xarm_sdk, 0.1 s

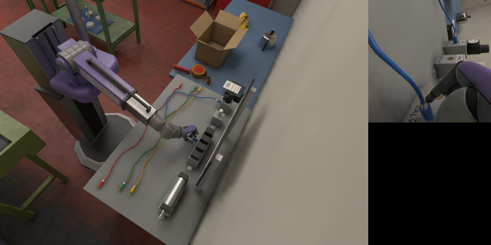R 746 -16 54, 63 -5 -78, 7 100 0, 8, tips 17 27 121, 16 69 123, 7 32 74, -8 29 69, -18 31 61. Base. Camera 811 -567 1126, -13 50 -86, 91 40 10
arm.set_servo_cartesian([746.0, -15.8, 54.1, -179.9, 38.9, 175.9])
arm.set_gripper_position(76)
arm.move_thumb(17.5, 27.3, 121.4)
arm.move_index(15.5, 68.9, 122.7)
arm.move_middle(6.7, 32.4, 73.5)
arm.move_ring(-8.0, 28.7, 69.0)
arm.move_little(-17.7, 30.6, 60.6)
base.move(0.0, 0.0, 0.0)

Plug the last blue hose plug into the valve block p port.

arm.set_servo_cartesian([740.1, -15.0, 53.1, -179.7, 37.8, 174.7])
arm.move_thumb(15.4, 27.4, 121.4)
arm.move_index(15.0, 68.6, 122.9)
arm.move_middle(6.7, 33.3, 81.5)
arm.move_ring(-9.0, 29.7, 75.0)
arm.move_little(-17.7, 31.6, 64.6)
base.move(-0.1, 0.0, 0.0)
